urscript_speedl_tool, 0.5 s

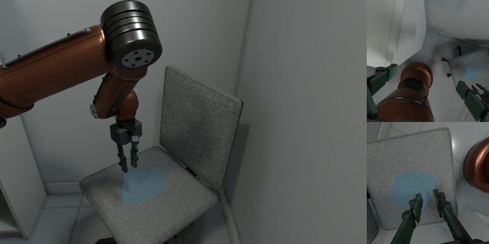R -171 680 745, 0 100 -1, -70 -1 -71, 30. L -670 245 872, 0 100 0, 100 0 9, 138. Camera 1327, 3 54 84, 100 -5 0

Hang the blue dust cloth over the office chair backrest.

speedl(in_tool([0.003, 0.046, 0.139, 0.00, -0.01, -0.22]), a=5) # right
rq_move(200) # right
speedl(in_tool([0.000, 0.000, 0.000, 0.00, 0.00, 0.00]), a=5) # left
rq_move(0) # left
